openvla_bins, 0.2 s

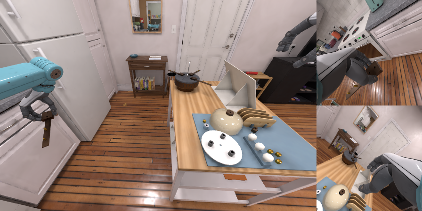R 390 -150 309, 1 51 86, 4 -86 51, 59, tips 15 9 124, 21 84 125, 4 84 125. L -512 43 484, 0 78 62, 84 -34 42, 34, tips 14 -22 124, 20 -71 125, 4 -71 126. Base. Head 0 39. Camera 542, 0 -78 -63

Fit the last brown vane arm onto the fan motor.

128 128 128 128 128 128 157 128 128 128 128 128 128 128 128 128 128 128 128 128 128 128 52 128 128 128 128 128 128 128 128 128 145 155 107 128 128
